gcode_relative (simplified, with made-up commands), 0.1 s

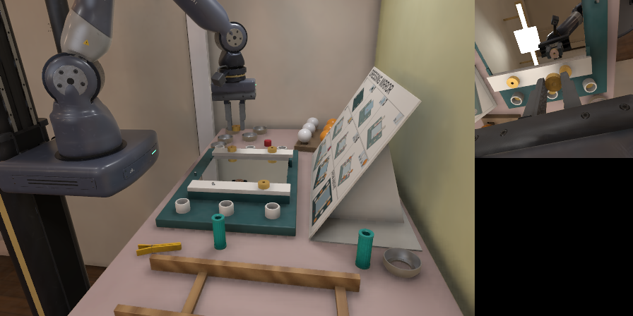R 391 161 133, 1 0 -100, -100 -7 -1, 23. Base. Camera 558 -658 375, -19 91 -37, 98 18 -5

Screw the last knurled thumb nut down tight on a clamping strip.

G91 G1 X-2.2 Y-26.2 Z-0.3 A0.0 B0.1 C8.3 S0.0
